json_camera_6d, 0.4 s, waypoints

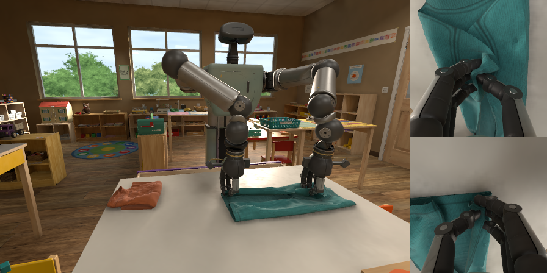R 93 201 725, -4 92 39, -21 -39 90, 0, tips 0 -5 143, 23 2 144, 0 12 148, -23 2 144. L 381 194 713, -2 92 40, -10 39 -91, 0, tips 0 4 143, 23 -2 144, 0 -13 148, -23 -3 144. Base. Camera 1167, 0 -97 -23
{"right": {"position": [0.093, 0.201, 0.725], "rotation": [-0.977, 0.048, -0.210, -0.212, -0.387, 0.897], "gripper": 0.000, "thumb": [0.000, -0.005, 0.143], "index": [0.023, 0.002, 0.144], "middle": [0.000, 0.012, 0.148], "ring": [-0.023, 0.002, 0.144]}, "left": {"position": [0.381, 0.194, 0.713], "rotation": [0.995, 0.055, -0.083, -0.098, 0.392, -0.915], "gripper": 0.000, "thumb": [0.000, 0.004, 0.143], "index": [0.023, -0.002, 0.144], "middle": [0.000, -0.013, 0.148], "ring": [-0.023, -0.003, 0.144]}, "base": [0.000, 0.000, 0.000]}

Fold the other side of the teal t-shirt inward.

{"right": {"position": [0.092, 0.201, 0.725], "rotation": [-0.977, 0.048, -0.209, -0.211, -0.386, 0.898], "gripper": 0.000, "thumb": [0.000, 0.002, 0.140], "index": [0.023, 0.003, 0.144], "middle": [0.000, 0.002, 0.144], "ring": [-0.023, 0.001, 0.144]}, "left": {"position": [0.383, 0.194, 0.714], "rotation": [0.995, 0.054, -0.082, -0.097, 0.391, -0.915], "gripper": 0.000, "thumb": [0.000, -0.003, 0.139], "index": [0.023, -0.002, 0.144], "middle": [0.000, -0.003, 0.144], "ring": [-0.023, -0.002, 0.144]}, "base": [0.001, 0.000, 0.000]}
